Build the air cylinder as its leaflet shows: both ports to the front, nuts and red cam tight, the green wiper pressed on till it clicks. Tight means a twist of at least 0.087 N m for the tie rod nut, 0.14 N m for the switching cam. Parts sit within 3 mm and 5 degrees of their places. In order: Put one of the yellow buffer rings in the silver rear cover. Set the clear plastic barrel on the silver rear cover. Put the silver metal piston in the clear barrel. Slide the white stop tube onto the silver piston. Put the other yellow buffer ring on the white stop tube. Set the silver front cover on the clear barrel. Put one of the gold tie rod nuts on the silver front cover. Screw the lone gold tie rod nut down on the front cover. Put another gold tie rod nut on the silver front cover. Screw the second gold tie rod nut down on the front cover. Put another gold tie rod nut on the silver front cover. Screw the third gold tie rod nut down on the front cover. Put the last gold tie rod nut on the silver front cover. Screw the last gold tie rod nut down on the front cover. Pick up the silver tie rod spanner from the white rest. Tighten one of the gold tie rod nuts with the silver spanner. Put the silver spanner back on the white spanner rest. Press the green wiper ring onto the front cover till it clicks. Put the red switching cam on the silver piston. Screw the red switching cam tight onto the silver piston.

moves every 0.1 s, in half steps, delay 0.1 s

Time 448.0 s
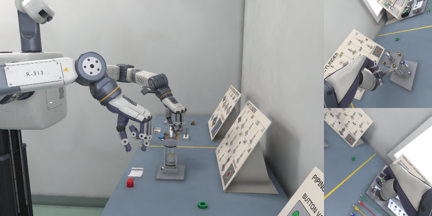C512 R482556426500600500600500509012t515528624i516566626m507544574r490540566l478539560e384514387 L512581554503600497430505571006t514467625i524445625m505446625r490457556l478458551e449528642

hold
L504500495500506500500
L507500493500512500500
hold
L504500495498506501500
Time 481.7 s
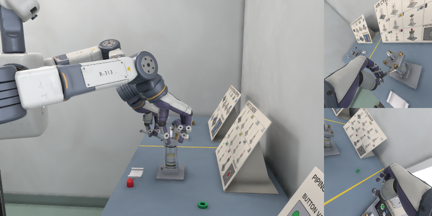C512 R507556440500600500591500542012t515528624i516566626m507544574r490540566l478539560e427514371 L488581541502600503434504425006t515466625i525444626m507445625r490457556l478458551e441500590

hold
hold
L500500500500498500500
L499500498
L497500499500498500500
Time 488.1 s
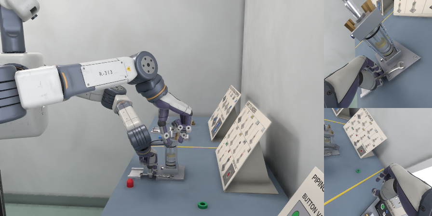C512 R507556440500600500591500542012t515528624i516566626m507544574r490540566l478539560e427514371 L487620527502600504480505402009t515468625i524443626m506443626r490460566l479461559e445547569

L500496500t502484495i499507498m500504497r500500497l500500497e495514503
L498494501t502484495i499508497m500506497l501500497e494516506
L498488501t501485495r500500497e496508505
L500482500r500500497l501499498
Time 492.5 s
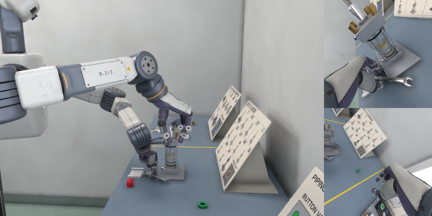C512 R507556440500600500591500542012t515528624i516566626m507544574r490540566l478539560e427514371 L487618527502600504480505402023t515472624i524434625m507434625r490459565l478461559e444551570

L500476500
L500484500
L500492500
hold
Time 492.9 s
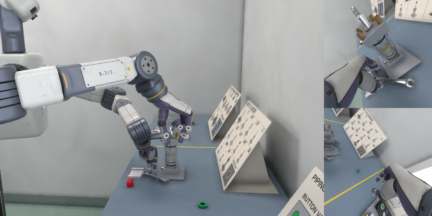C512 R507556440500600500591500542012t515528624i516566626m507544574r490540566l478539560e427514371 L487614527502600504480505402023t515472624i524434625m507434625r490459566l479461559e444549571

hold
hold
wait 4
L499498498500504500500
L498496494501510502500
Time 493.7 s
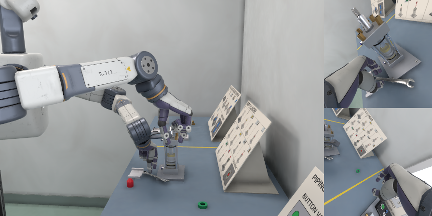C512 R507556440500600500591500542012t515528624i516566626m507544574r490540566l478539560e427514371 L487613527502600504480505402023t515472624i524434625m507434625r490459566l479461559e444549571

L496492491501522502500
L494488484498532501500
L492486481498540501500
L491486482500540500500
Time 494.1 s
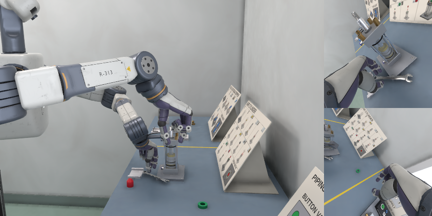C512 R507556440500600500591500542012t515528624i516566626m507544574r490540566l478539560e427514371 L486612525501600504465504406023t515472624i524434625m507434625r490459566l479461559e445547574

L493488486500532500500e505478511
L496492491500520500500
L499496496
L499498498500504500500
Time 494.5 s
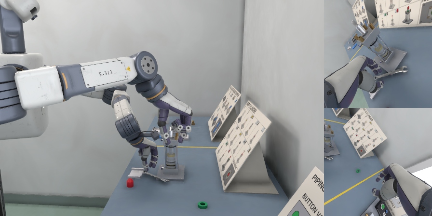C512 R507556440500600500591500542012t515528624i516566626m507544574r490540566l478539560e427514371 L485610522502600504448504415023t515472624i524434625m507434625r490459566l479461559e445544575

hold
L500500500
hold
hold
hold
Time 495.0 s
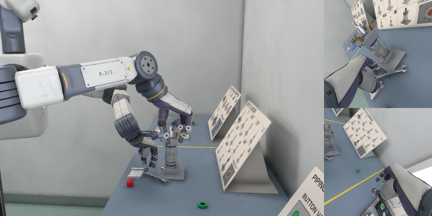C512 R507556440500600500591500542012t515528624i516566626m507544574r490540566l478539560e427514371 L485610522502600504448504415023t515472624i524434625m507434625r490459566l479461559e445544575

L500506500
L500516500
L500528500
L500536500
L497538499
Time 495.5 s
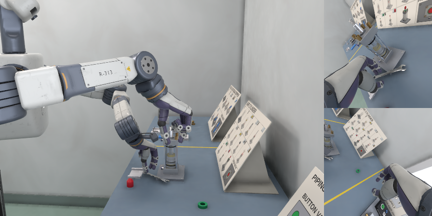C512 R507556440500600500591500542012t515528624i516566626m507544574r490540566l478539560e427514371 L485613522502600504448504415023t515472624i524434625m507434625r490459566l479461559e445546575

L497536499
L500526500
L500516500
L499516498
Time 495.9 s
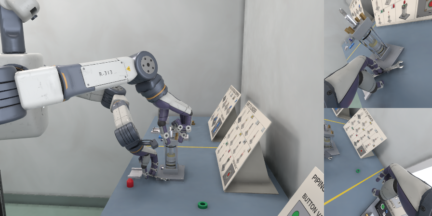C512 R506555440500600500591500542012t515528624i516566626m507544574r490540566l478539560e427514371 L485618522503600504448505415023t515472624i523435625m507434625r490459566l479461559e444549574

L499516498t500495500i501503501m500504501
hold
Lt500495500i500503501m500505500
Lt500495500i500505500m500506499
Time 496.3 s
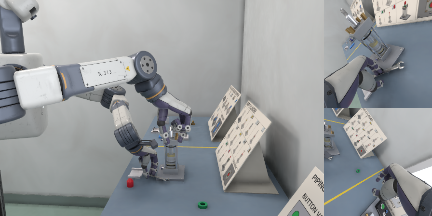C512 R506555441500600500591500542012t515528624i516566626m507544574r490540566l478539560e427514371 L485617523504600505448506415017t515469624i524437625m507436626r490459566l479461559e444549574

Lt500495500i500506500m500506500
Lt500495500i500506500m500505500
Lt500495500i500507500m500505500
Lt500495500i500508499m500506500
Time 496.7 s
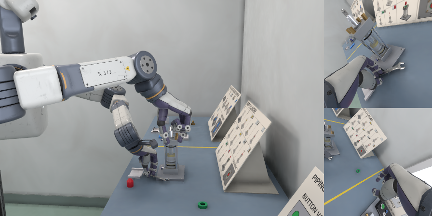C512 R506555441500600500591500542012t515528624i516566626m507544574r490540566l478539560e427514371 L485617523504600505448506415007t515463625i524439626m507443626r490459566l479461559e444549574

Lt500495500i500509499
L497518495t500496499i499506498m499502499
Lt501491497i499507498m499504498r500500498l500500499
L495514496t501487495i498509497m499507497r500500497l501500497
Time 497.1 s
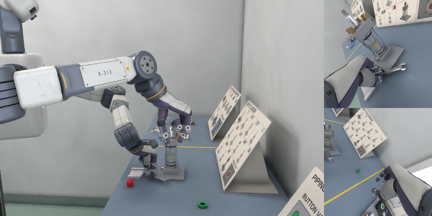C512 R506556440500600500591500541012t515528624i516566626m507544574r490540566l478539560e427514371 L485617523504600504448506415000t515458625i524446626m507448626r490459566l479461559e444548574

L496508498t501486495m500508497
L502488499r500500497l501499497
L500476500m499506497r500500497
L500474500t501490496i499505498m499505497r500500497l500500498e505480504
